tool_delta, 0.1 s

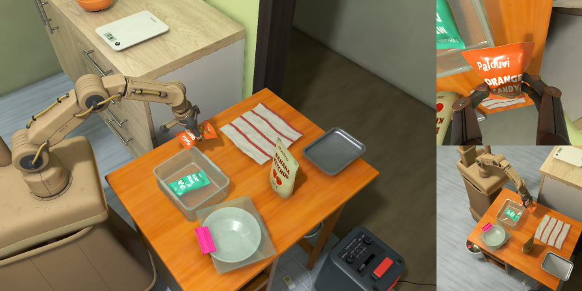R -87 872 816, 18 95 25, -51 -13 85, 39, tips 0 -31 122, 10 23 123, -10 22 123. Camera 1773, -1 76 65, 100 1 0

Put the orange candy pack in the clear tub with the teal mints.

R522457486495499510497t500502499i500499500m500498500
